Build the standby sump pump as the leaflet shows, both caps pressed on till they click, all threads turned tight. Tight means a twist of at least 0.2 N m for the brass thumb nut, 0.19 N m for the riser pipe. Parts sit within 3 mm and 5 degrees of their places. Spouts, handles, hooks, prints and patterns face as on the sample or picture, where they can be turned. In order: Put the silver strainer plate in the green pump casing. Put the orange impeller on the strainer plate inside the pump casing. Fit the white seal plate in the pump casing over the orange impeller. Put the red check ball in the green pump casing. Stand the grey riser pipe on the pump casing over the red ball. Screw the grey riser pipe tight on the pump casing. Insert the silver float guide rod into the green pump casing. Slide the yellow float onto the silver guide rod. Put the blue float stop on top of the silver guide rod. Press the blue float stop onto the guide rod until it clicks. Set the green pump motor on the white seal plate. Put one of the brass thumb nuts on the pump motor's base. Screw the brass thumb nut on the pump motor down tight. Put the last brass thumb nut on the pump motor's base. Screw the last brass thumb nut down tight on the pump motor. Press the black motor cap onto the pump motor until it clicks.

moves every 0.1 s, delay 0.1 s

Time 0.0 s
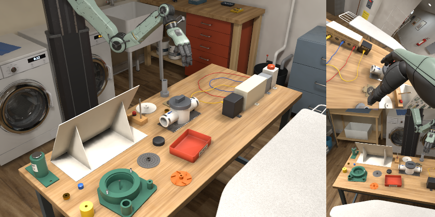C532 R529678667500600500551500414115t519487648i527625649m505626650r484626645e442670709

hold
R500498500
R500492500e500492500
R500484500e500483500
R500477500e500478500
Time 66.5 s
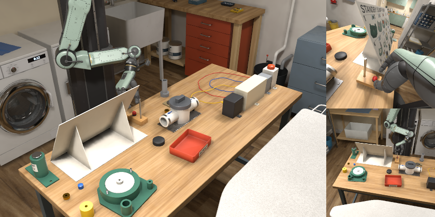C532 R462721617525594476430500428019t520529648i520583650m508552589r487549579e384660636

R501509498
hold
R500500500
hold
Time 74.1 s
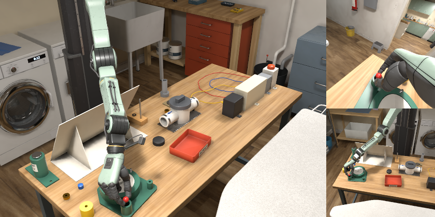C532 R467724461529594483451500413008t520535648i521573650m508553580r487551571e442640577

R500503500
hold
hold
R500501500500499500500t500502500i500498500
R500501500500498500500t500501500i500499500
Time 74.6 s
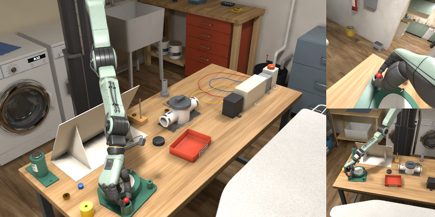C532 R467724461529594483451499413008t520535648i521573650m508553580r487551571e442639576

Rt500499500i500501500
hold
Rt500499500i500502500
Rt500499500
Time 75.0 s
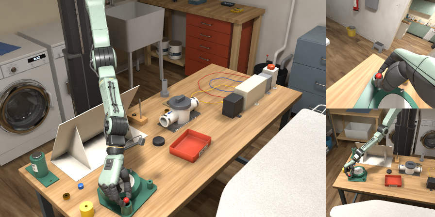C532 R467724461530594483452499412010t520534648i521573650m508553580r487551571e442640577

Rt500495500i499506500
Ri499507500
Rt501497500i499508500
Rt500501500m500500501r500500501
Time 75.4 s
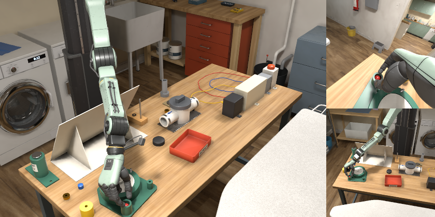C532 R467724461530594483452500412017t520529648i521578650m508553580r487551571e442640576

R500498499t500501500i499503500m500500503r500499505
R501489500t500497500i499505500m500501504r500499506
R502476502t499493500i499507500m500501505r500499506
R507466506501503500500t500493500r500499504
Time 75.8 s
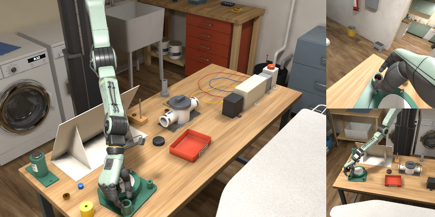C532 R467719461530594483452499412023t520527648i520586650m508553584r487549576e441642579

R514462511503506500500r500499503
R522459515504509499500m499500502
R527455519504511499500i500501500
R530454522504512500500m500500502
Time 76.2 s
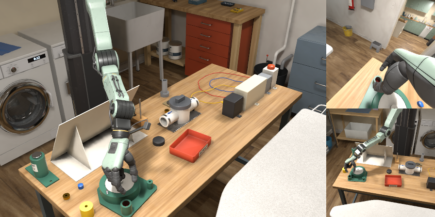C532 R474704466529594484443503418029t520523648i519589650m508553587r487548579e446646585

R530453522505512500500m500499502
R530453521505512500500
R530453521505512500500
R531453522506512499500
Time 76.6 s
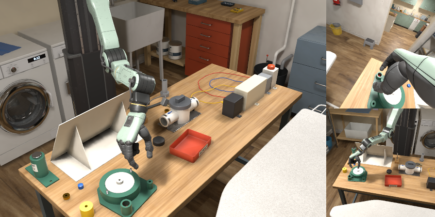C532 R489681477526595484428508432029t520523648i519590650m508552589r487548579e455643585

R531454523505511499500
R531457526504509500500
R530461530503507500500
R529468537501503499500
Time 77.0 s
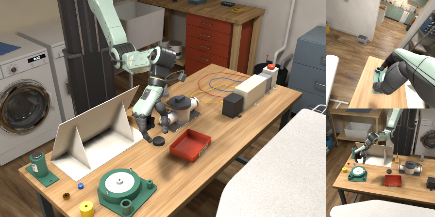C532 R502662488525596485419513443029t520523648i519590650m508552589r487548579e466637584

R528476544498499498500
R526487550495494498500
R524496554493489499500
R521504556492486499500
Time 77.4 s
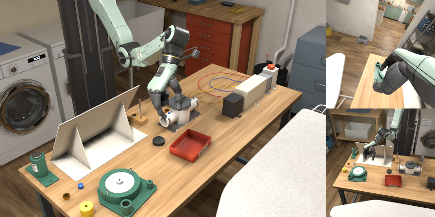C532 R512655506529594481423511438029t520523648i519590650m508552589r487548579e468645598

R519507556491485498500
R518509556490484498500
R518510556490484498500
R519510556491484498500
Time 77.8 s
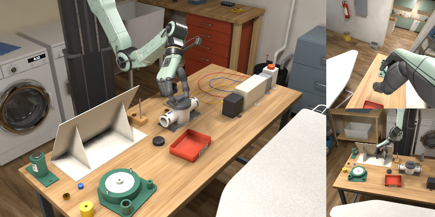C532 R522658533537589474441500419029t520523648i519590650m508552589r487548579e460658618

R519510556491484498500
R518510555490484498500
R518510555490484498500
R516510556491483498500
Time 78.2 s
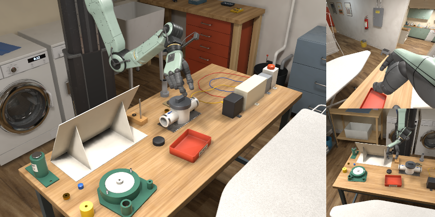C532 R530662554544585471459490409029t520523648i519590650m508552589r487548579e448666635

R514511556492483499500
R509513556493482501500
R504515556494482502500
R498516555495482504500
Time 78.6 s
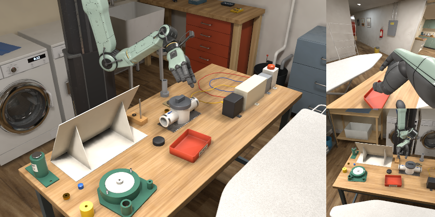C532 R536667582551582473487477404029t520523648i519590650m508552589r487548579e432669644

R493517554497482506500
R489519552499482508500
R485520551499482510500
R483520551500482511500
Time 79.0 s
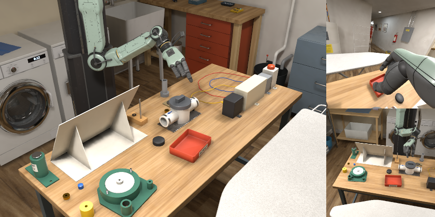C532 R531675606547587483515473405029t520523648i519590650m508552589r487548579e416668646

R483520551500482512500
R482520551500482512500
R482521551500482512500
R482521551500482512500
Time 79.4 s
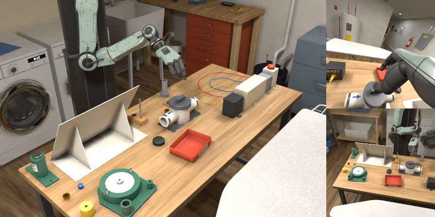C532 R524683626536593491540476412029t520523648i519590650m508552589r487548579e406667642

R483520551500483512500
R483521552500483512500
R483521552501482512500
R482521552501482512500
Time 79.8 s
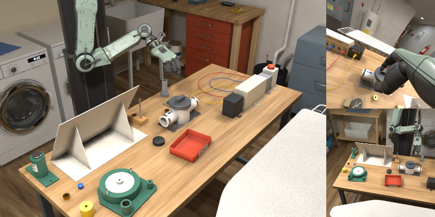C532 R515693652519598498568485428029t520523648i519590650m508552589r487548579e405667637

R483521552500483512500
R484523550500484512500
R486524545500485511500
R489525532501489508500
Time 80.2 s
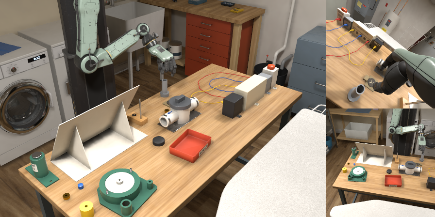C532 R507702673504600499584496447029t520523648i519590650m508552589r487548579e411667635

R494524518501494504500
R498517507501498502500
hold
hold
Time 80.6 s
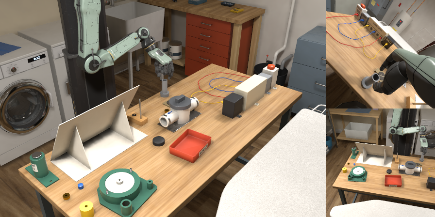C532 R505709678500600500587500451029t520523648i519590650m508552589r487548579e411667635

hold
R500509500
R500516499
R499518499
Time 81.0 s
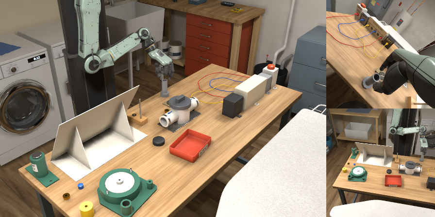C532 R505712678500600500587500451029t520523648i519590650m508552589r487548579e411667635

R500515499t500501500i500499500
R500510500t500505500i500495500
R500506500
hold
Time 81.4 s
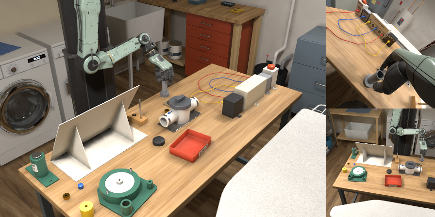C532 R505718677500600500587500451025t520525648i520587650m508552589r487548579e410667634

Rt499503500i500495500
Rt499503500
Rt500503500i501495500
Rt500503500i500495500
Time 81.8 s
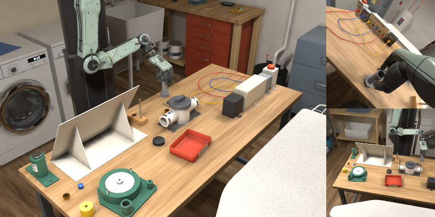C532 R505718677500600500587500451018t519530648i520582650m508552589r487548579e410667634

Rt500503500i500495500
Rt500503500i500495500
Rt500499500i500499500
Rt501505499i501493498m500500499r500500499
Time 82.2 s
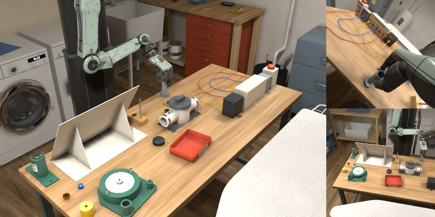C532 R505718677500600500587500451015t519531649i520579650m508552589r487548579e410667634

Rt501513497i502487496m500500496r500500497
Rt502519495i503482494r500500496
Rm500500496
Rt502519495i503483495m500500496r500500497
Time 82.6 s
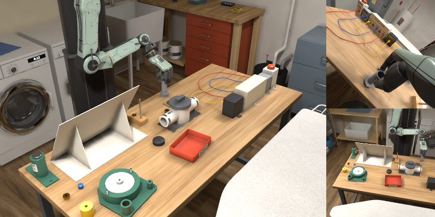C532 R505718677500600500587500451013t520532648i521577649m508552585r487548576e410667634

Rm500500496r500500497
R500490500m500500496r500500497
R500479500m500500496r500501497
R501472496r500501497
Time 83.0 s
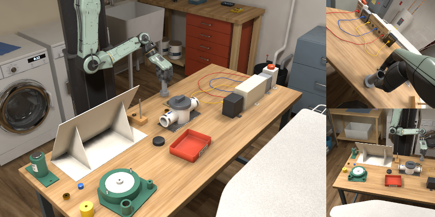C532 R505713677500600500587500451013t520533648i521577650m508553580r487549572e410667634

R503469491m500500497r500501497
R507470479500502500500
R512473465500504500500m500501498r500501498
R514474457500504500500
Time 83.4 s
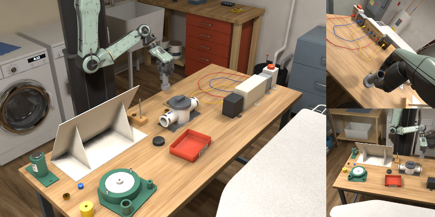C532 R508701668500600501586501449013t520533648i521577650m508553577r487550569e409667637

R515474455499504500500
R516475455499504500500m500501499r500501499
R516475455499505500500
R516474455499505500500
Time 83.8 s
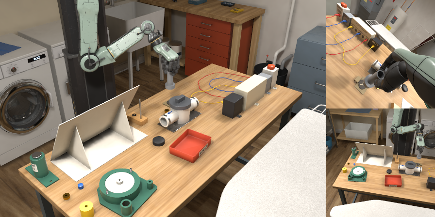C532 R515688646499600501582501443014t519533648i521577650m508554576r487551568e412668643

R516474455499504500500
R516474454499504499500
R515475453499505500500
R512477452499505500500
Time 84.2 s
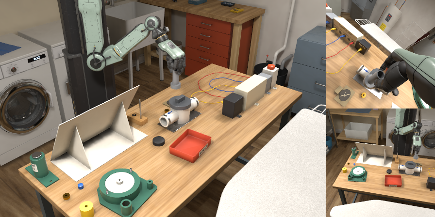C532 R522677626500600501578501438014t519533648i521577650m508554576r487551568e424669646

R509480451499505500500
R504485449499505500500
R498490447499505500500
R492497447499505500500
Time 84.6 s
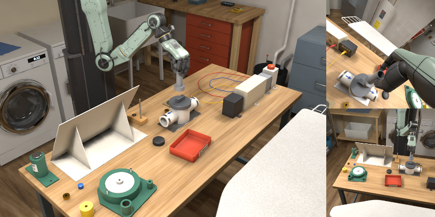C532 R523671606500600501574501433014t519533648i521577650m508554576r487551568e434668643

R488502448499504500500
R485505449499504500500
R482508449499505500500
R481510450499505500500
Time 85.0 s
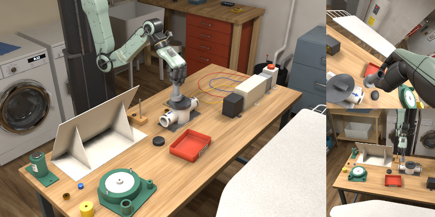C532 R516673583500600502570501428014t519533648i521577650m508554576r487551568e435668639

R481510451499504500500
R481510451499504500500
R481510450499505500500t503518495
R482509450499505500500
